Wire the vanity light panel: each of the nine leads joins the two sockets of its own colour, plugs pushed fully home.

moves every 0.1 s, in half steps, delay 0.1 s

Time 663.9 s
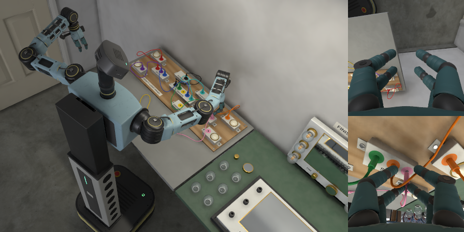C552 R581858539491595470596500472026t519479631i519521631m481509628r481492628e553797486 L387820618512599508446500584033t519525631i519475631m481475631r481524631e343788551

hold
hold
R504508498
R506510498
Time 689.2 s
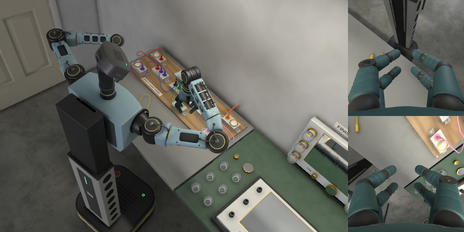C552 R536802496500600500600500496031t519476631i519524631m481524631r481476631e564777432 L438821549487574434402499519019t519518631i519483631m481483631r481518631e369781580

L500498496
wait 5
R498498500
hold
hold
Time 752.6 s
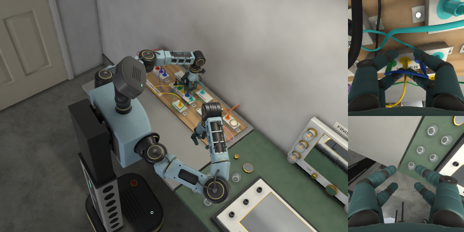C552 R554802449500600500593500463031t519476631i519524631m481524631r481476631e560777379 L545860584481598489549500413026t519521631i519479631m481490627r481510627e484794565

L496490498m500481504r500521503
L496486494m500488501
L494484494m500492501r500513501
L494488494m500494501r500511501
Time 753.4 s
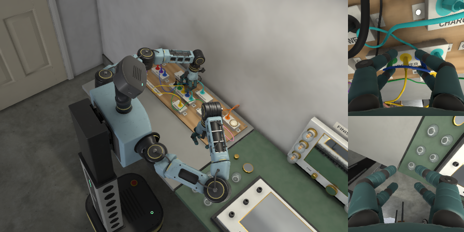C552 R554802449500600500593500463031t519476631i519524631m481524631r481476631e560776379 L544858584481598489549500413029t519523631i519478631m481471632r481529632e482793567

R500500500t500504500i500495500m500494500r500506500 L498498498t500495500i500504500m500505499r500498500
R506502508500502500500 L498488498m500507499r500495499
R516504516498504500500t500504500 L498472498m500508499r500494499
R534510534496506502500t500501500i500499500m500498499r500502499 L494446498m500507499r500494499
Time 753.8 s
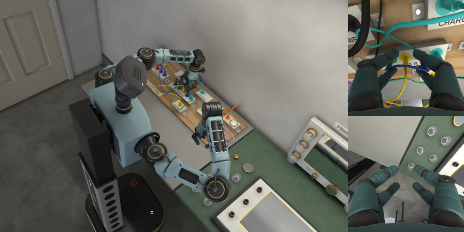C552 R555802450500600500593500462025t519479631i519520631m481520631r481481631e560777379 L544857584481598489549500413022t519519631i519481631m481476632r481527632e482792567

R555514549494508502500t500506498i500491497m500490496r500510496 L490424496r500494500e484462514
R569518561494508502500t500502500i500499500m500499500r500501500e529488560 L478406490500500498500r500495500e466454526
R579520563494508502500t500504499i500492498m500492498r500508498e525478564 L464402482502500496500r500495500e448452539
R583520563494508502500t500498501i500502501m500503501r500497501e523478568 L446404473502500496500t500497499i500505499m500505499r500497499e430458543
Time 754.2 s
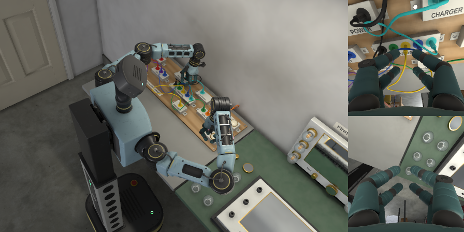C552 R565805458497600496591501458016t519483630i519515630m481514630r481486630e564776387 L542845583482598490549500413020t519518631i519482631m481481631r481521631e479787570

R585518563494508500500t500499501i500503501m500504501r500496501e521480572 L434410463502500496500t500501500i500501500m500501500r500498500e422464543
R587518561494506500500e519476576 L424420457502500494500t500501500e416470537
R587520559494506500500m500503501r500497501e515480578 L417430453504500494500i500498500
R581518555494506500500e513488580 L413436449504500494500
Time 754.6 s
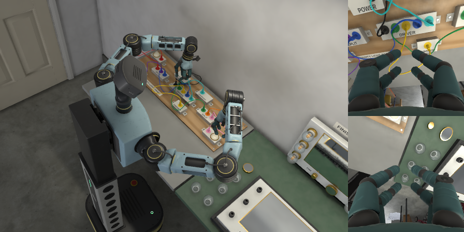C552 R580808469495600492589501455019t519482631i519517631m481517631r481483631e568772399 L532830577486599492549500413018t519518631i519483631m481483631r481518631e465780578

R571516547496504500500e509494572 L409442447504500494500i500499500
R552512533496504498500 L407444447502500494500
R534508522498502498500 L407446447502500492500
R516502510 L407446445502500492500
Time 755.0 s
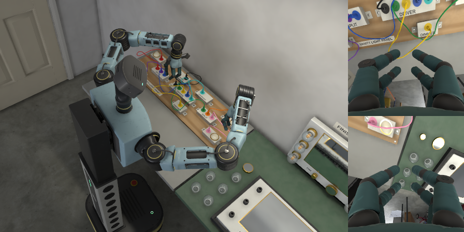C552 R591811477493599488588500452020t519482631i519518631m481518631r481482631e569770411 L517820568491599496549501413020t519518631i519482631m481483631r481518631e449777583

L407446445504500492500
L407446445504500494500
L411448447504500494500
L419454453502500496500
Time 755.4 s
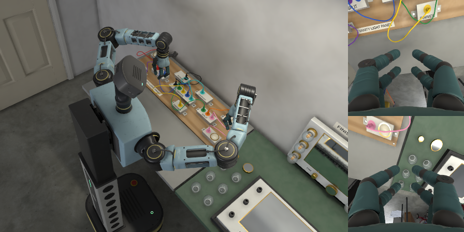C552 R593811478494599488588500452020t519482631i519518631m481518631r481482631e569770413 L501810559497600499549500413020t519518631i519482631m481483631r481518631e435776583

L430460459502500496500
L448470469
L466480478500500498500
L482490488
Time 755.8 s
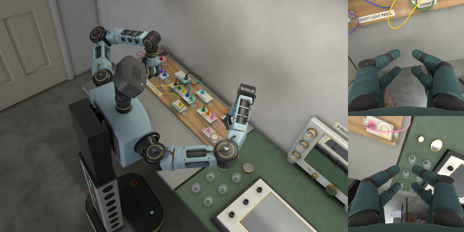C552 R593811478494599488588500452020t519482631i519518631m481518631r481482631e569770413 L490804552500600500549500413020t519518631i519482631m481483631r481518631e424775582

hold
hold
hold
hold
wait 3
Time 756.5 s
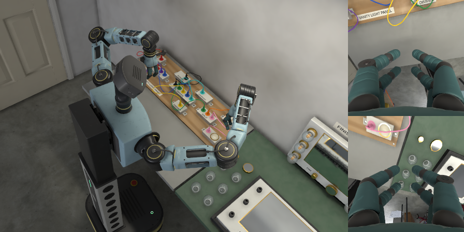C552 R593811478494599488588500452020t519482631i519518631m481518631r481482631e569770413 L489803552500600500549500413020t519518631i519482631m481483631r481518631e424775582

L500498496
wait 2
L498500498
hold
B500502505
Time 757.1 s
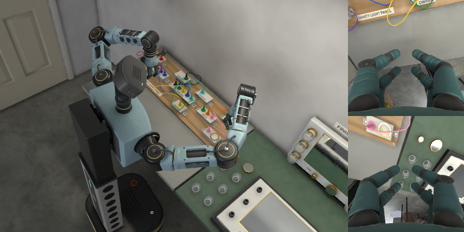C552 R593811478494599488588500452020t519482631i519518631m481518631r481482631e569770413 L489803552500600500549500413020t519518631i519482631m481483631r481518631e424775582

B502506518
B503513536
R496498506 B504518552
B505522561
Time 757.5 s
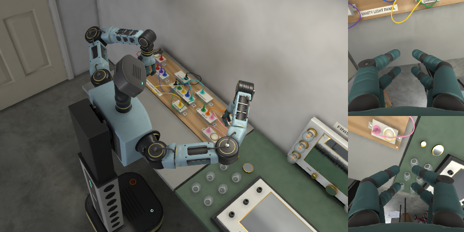C552 R591811486494599489590500456020t519482631i519518631m481518631r481482631e571770422 L484803555500600500553500415020t519518631i519482631m481483631r481518631e417775582

B505523563
B504521557
B503516545
B502509528
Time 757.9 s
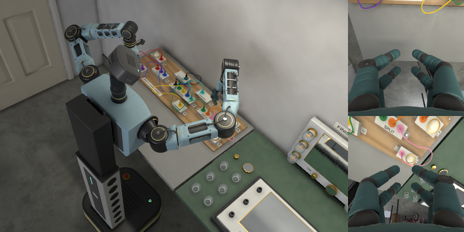C552 R579811520497599487596499473020t519482631i519518631m481518631r481482631e571770452 L461803569500600500568500426020t519518631i519482631m481483631r481518631e391775582

hold
hold
hold
hold
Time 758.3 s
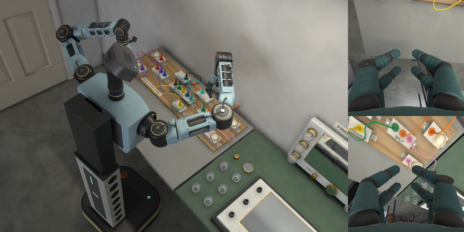C552 R575811528498599487598500478020t519482631i519518631m481518631r481482631e570770459 L455803570500600500571500430020t519518631i519482631m481483631r481518631e384775581

hold
hold
hold
hold
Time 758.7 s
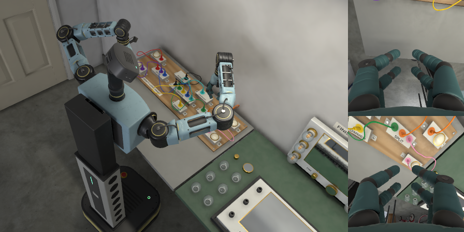C552 R575811528498599487597500478020t519482631i519518631m481518631r481482631e570770459 L455803570500600500571500430020t519518631i519482631m481483631r481518631e384775581

R504510502
R506522510498500500500
R512542524496502502500
R516560534494502502500
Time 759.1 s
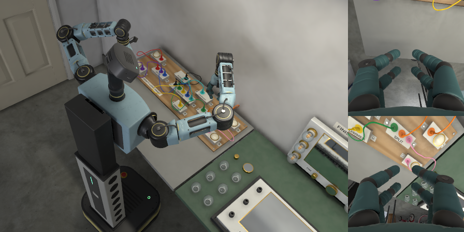C552 R576812528497599487597500478020t519482631i519518631m481518631r481482631e570771460 L455803570500600500571500430020t519518631i519482631m481483631r481518631e384775581

R520576538492502502500
R522582538
R518588532494500500500
R516590528496502500500
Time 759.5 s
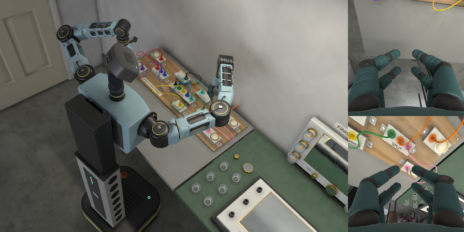C552 R579826536495598482597500476020t519482631i519518631m481518631r481482631e568777471 L455803570500600500571500430020t519518631i519482631m481483631r481518631e384775581

R510592520
R508592514e486536528
R504586506500500500500
R502574502
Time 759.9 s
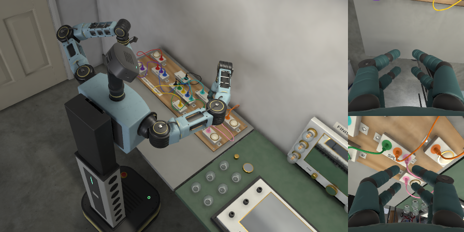C552 R581840539495598480597500476020t519482631i519518631m481518631r481482631e566783475 L455803570500600500571500430020t519518631i519482631m481483631r481518631e384775581

R502552498
R500534498
hold
R498506498
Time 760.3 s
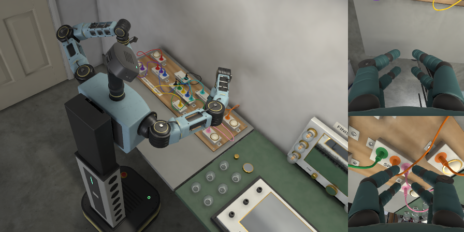C552 R582851540494598480597500476020t519482631i519518631m481518631r481482631e565787477 L455803570500600500571500430020t519518631i519482631m481483631r481518631e384775581

hold
hold
R500508496
R500518494
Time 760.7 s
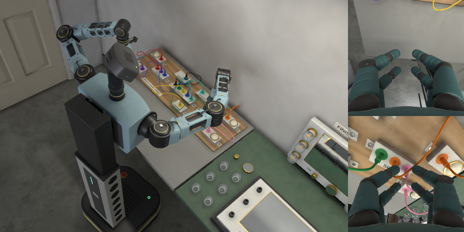C552 R582852540495598480597500476020t519482631i519518631m481518631r481482631e565787477 L455803570500600500571500430020t519518631i519482631m481483631r481518631e384775581

R500528492
R500532492
R498530494
R498524496
